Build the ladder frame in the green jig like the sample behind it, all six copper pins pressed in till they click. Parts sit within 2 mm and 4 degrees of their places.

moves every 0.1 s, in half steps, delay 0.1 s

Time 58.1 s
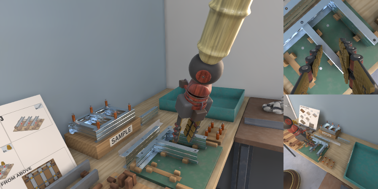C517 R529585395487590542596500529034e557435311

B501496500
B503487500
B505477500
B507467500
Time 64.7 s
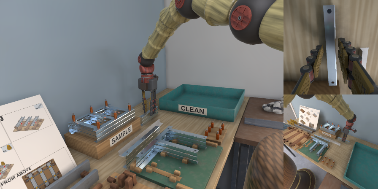C517 R502598490500600500584500447031e541477406

hold
R500496498502500500469
hold
R503496497
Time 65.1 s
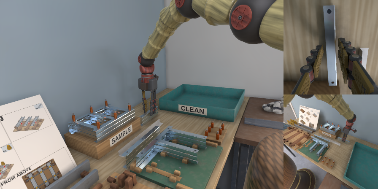C517 R502598490499600501585501447031e541476406

hold
hold
hold
hold
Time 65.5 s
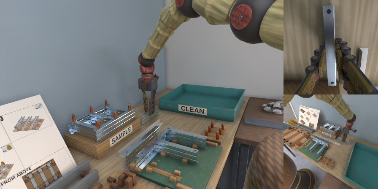C517 R503598490500600501584501447018e541476406

hold
R501482496
R501460496
R501436496
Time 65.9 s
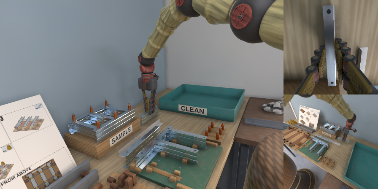C517 R503596490500600501584501447018e542476406

R503424497
R507426487498508500500
R517438469498520500500
R525456454500528500500
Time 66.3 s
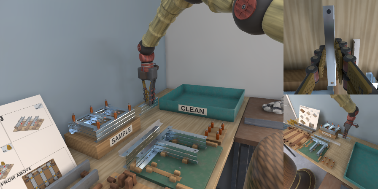C517 R504581487499600500581501441018e544463401

R529472445500534500500
R530484441498536500500
R529490443498536500500
R529490443498536500500
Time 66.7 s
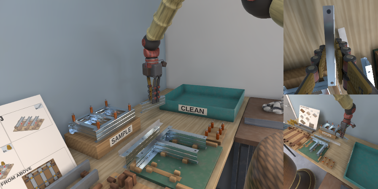C517 R510577475499600501563501422018e547450395

R529490443498536500500
R529488443498536500500
R529490443498536500500
R526490450500530498500
